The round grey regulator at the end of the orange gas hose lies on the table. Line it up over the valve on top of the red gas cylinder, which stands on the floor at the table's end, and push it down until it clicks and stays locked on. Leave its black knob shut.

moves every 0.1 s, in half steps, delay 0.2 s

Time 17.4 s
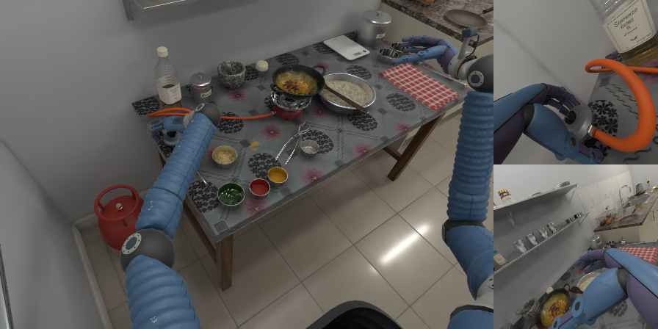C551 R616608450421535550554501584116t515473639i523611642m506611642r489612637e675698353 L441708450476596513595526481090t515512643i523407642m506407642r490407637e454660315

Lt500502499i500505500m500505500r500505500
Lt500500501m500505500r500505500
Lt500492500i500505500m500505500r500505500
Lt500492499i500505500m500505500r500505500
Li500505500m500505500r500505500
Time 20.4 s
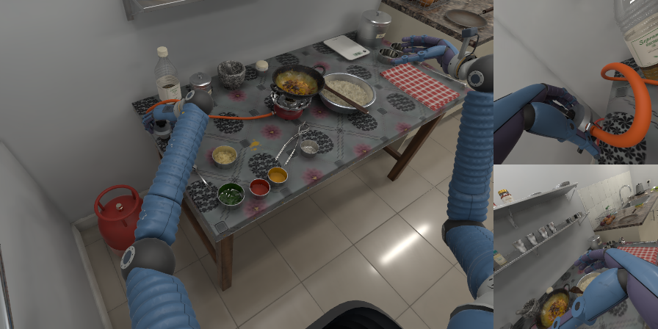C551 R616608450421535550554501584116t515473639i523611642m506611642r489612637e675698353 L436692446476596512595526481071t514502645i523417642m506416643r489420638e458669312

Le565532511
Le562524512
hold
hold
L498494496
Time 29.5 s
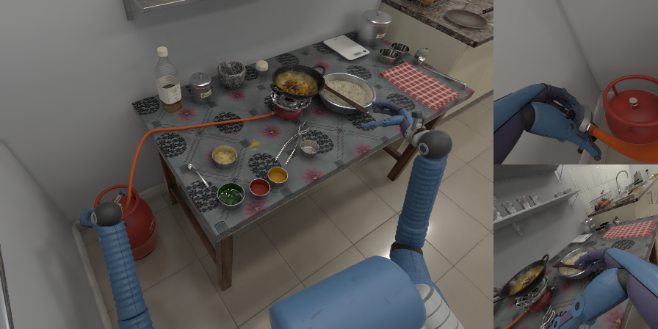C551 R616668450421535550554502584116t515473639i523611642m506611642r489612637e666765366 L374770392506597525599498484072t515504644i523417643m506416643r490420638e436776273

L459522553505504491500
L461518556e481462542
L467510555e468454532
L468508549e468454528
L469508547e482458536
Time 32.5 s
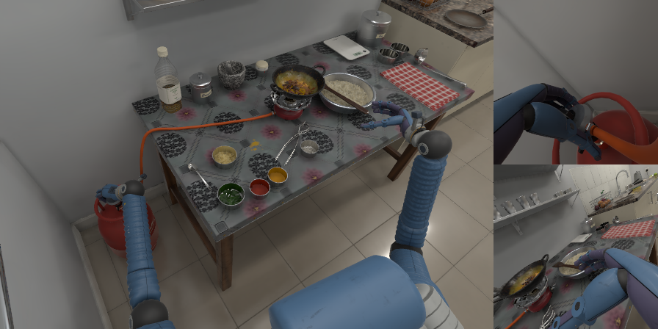C551 R616668450421535550554502584116t515473639i523611642m506611642r489612637e666765366 L368795436476596515594527478072t515504644i523417643m506416643r490420638e440754304

L499496497499500502500
hold
hold
hold
L498500499496500500500
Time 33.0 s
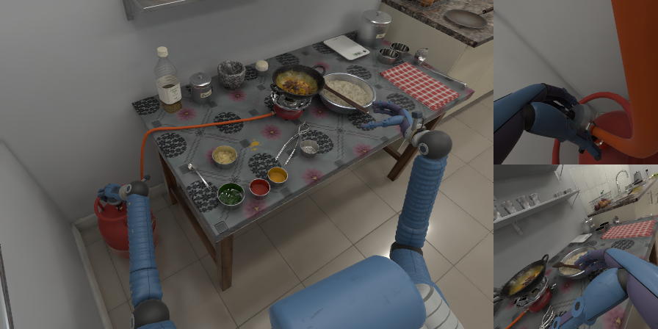C551 R616668450421535550554502584116t515473639i523611642m506611642r489612637e666765365 L368795436473595514593530477072t515504644i523417643m506416643r490420638e440755304

L500506500490500501500
L501506498
L501506498t500469503i498523496
L499506497
L499504497
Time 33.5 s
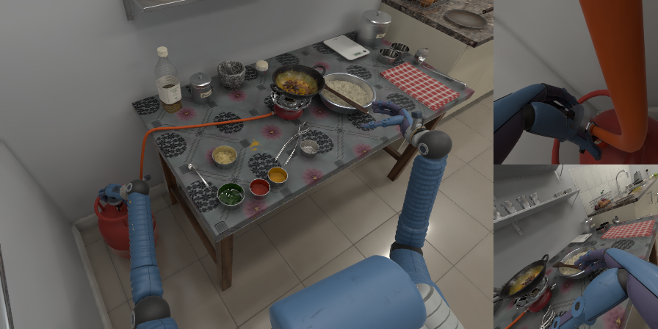C551 R616669450421535550554502584116t515473639i523611642m506611642r489612637e666765366 L368797436473596510593529476072t515504644i523417643m506416643r490420638e440753306

L498504495
L499506497
L499508497
L498512495
L498516495
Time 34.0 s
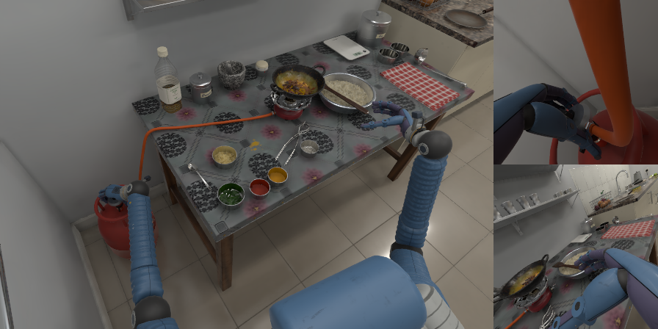C551 R616668450421535550554502584116t515473639i523611642m506611642r489612637e666765365 L368798437473596511593529476072t515503644i523417643m506416643r490420638e441753306

L498518495
Lt499472503
L499500497t499474502m500510498r501508498
hold
Lt500476500
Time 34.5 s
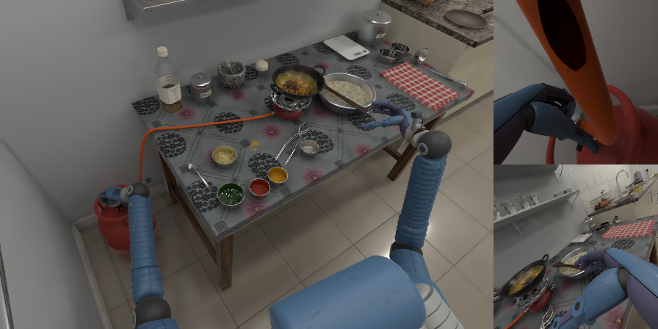C551 R616668450421535550554502584116t515473639i523611642m506611642r489612637e666765366 L367801436473596510593529476059t514494647i523420643m505420643r490420638e441754306

hold
L501500498497504501500
L503498499494512503500
L503498499492518507500e489498491
L501498498491520508500
L501498498491520508500
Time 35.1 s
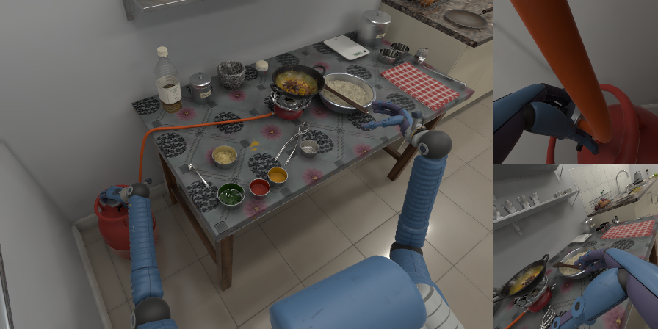C551 R616668450421535550554502584116t515473639i523611642m506611642r489612637e666765366 L368801436471595509590530468062t514496645i523420643m505419643r490420638e439754304

L503496499492522507500
L501496498494518506500
hold
hold
hold
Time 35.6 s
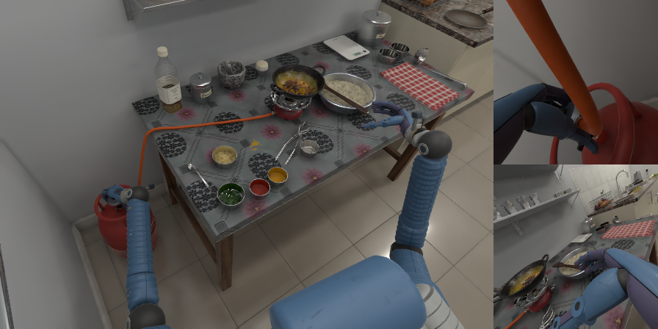C551 R616668450421535550554502584116t515473639i523611642m506611642r489612637e666765365 L368801436468594507582532453061t514496645i523420643m505419643r490420638e437755301

L498496496
L494494494
L494496494
L496500495
L499504497499500506500
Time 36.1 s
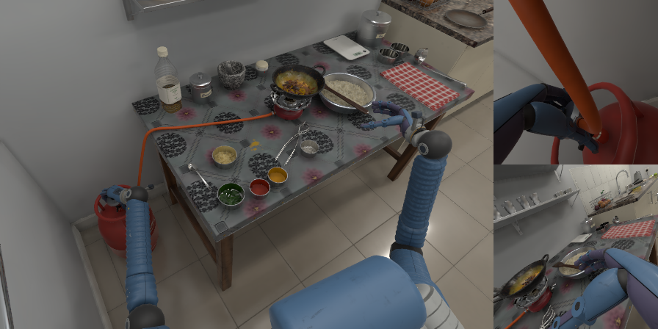C551 R616668450421535550554502584116t515473639i523611642m506611642r489612637e666765366 L367800435468594507583532454061t515495645i523420643m505419643r490420638e436755300

L501506498498500508500
L503506499497500510500
L503506499495500513500
L505506498495500513500t501470500i498521495m500511496r500507498
L504508498496500511500
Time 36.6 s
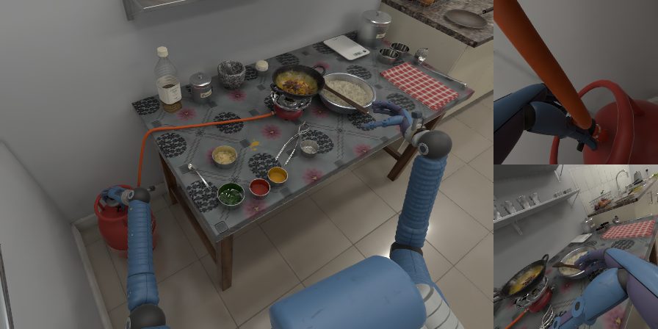C551 R616668450421535550554502584116t515473639i523611642m506611642r489612637e666765365 L367802435462592505581536453055t515491646i523421642m505420643r490420638e437756301

L500512496
L498512496498500503500
L498512496
hold
hold
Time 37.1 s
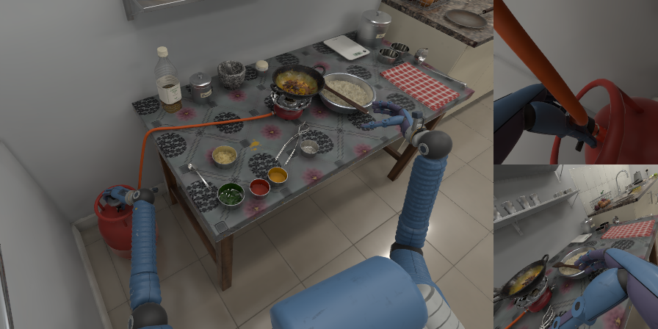C551 R616668450421535550554502584116t515473639i523611642m506611642r489612637e666765365 L368803436457590503578540452052t515488647i523421641m505421642r489420638e438755302

hold
L497512494500500504500
L497514494500502509500
L497516494499502511500
L495516493499500511500
L493520492500500509500
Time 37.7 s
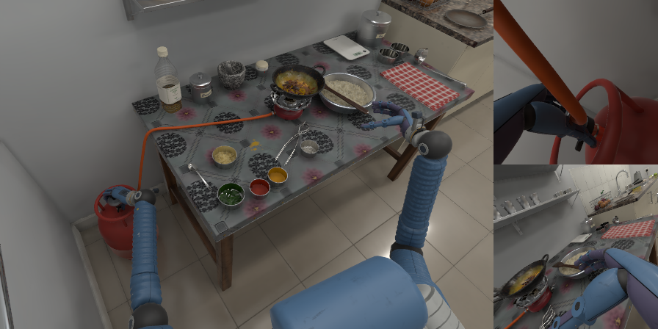C551 R616669450421535550554502584116t515473639i523611642m506611642r489612637e666765365 L368803436453588504576543452051t515488647i523422641m505421642r489420638e439756301

L493522492500500509500
L492526491
L492528491
Lt502468498i498526495m501515497
hold
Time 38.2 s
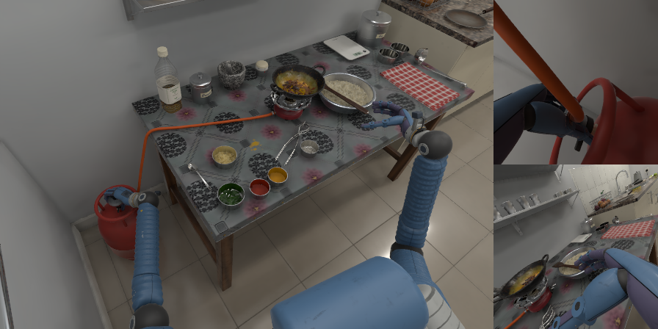C551 R616669450421535550554502584116t515473639i523611642m506611642r489612637e665765365 L367805436448585504574547452045t515485647i524425640m505425641r489423637e439757301

Lt502468498i497524495m500515497r501505499
Lt502469498i496524495m500516497
L497516489501498503500
hold
hold
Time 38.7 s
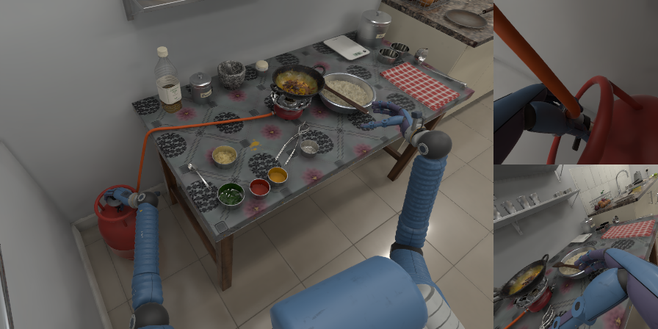C551 R616668450421535550554502584116t515473639i523611642m506611642r489612637e665765366 L367805436448586503574546451043t513484646i525427640m505425641r489422637e439756302

L498508492
L499500493
L500492496
L499486497
hold
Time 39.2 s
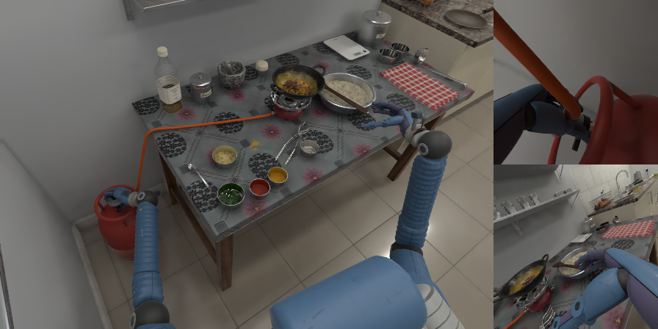C551 R616669450421535550554502584116t515473639i523611642m506611642r489612637e666765366 L367805436449586501574545450044t513485646i525427640m506425641r489422637e440755303

hold
hold
hold
hold
L499494497503500502500t503470500i497518497m500511498r501502500
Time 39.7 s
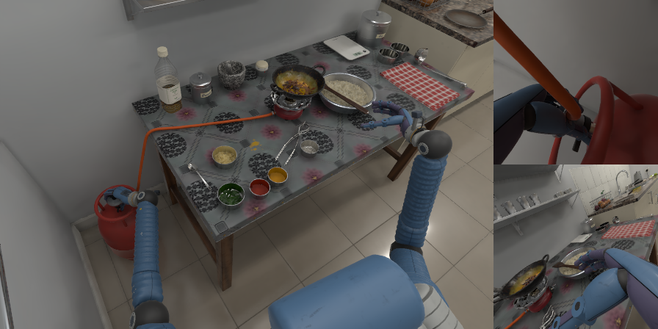C551 R616668450421535550554502584116t515473639i523611642m506611642r489612637e666765366 L366805436449586500574545450044t513487646i525429640m506427641r489424637e439755303

L498498499502500501500t502485500i497510499m500506499
L498498499502500501500t502505498i499494502m500495501r501496501
Lt502513496i500486502m501487501r500491500
Lt502518495i499482501m501484500r501489500
Lt502520495i498481500m501483500r500486500
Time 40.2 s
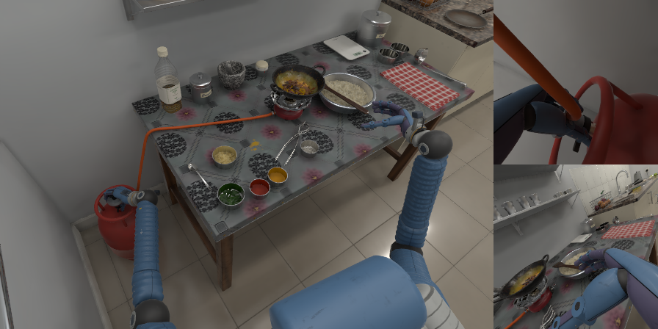C551 R616668450421535550554502584116t515473639i523611642m506611642r489612637e666765366 L366805436449586500574544449057t514494645i525422642m506422642r490420638e440755303

L500500500t501520498i498486499m500488500r500488500
Lt500514499i499491500m500490500r500489500
Lt500507500i500494500m500493500r500491500
Lt499501500
Lt500499500
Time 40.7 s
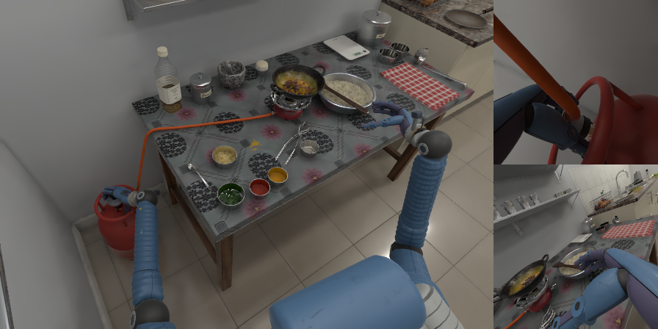C551 R616668450421535550554502584116t515473639i523611642m506611642r489612637e666765366 L366805436449586500574545450103t515519641i522401642m506401642r490401638e440754304

hold
hold
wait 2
L501496498t500501500m500499500r500499500
L501486498
L502474497
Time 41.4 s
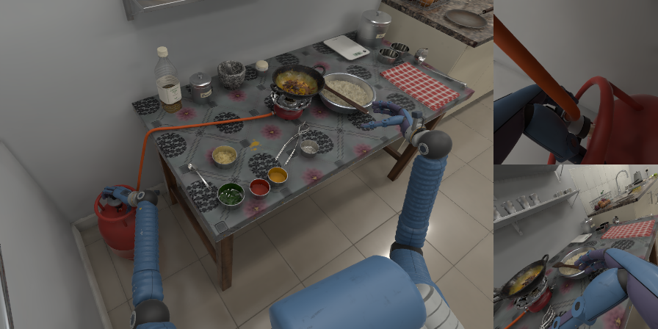C551 R616668450421535550554502584116t515473639i523611642m506611642r489612637e666765366 L366805436449586500574545450104t515518641i523399642m506399642r490398638e440754304

L503458495
L507448492
L512432486e484502484
L521422480i500499500
L527418472
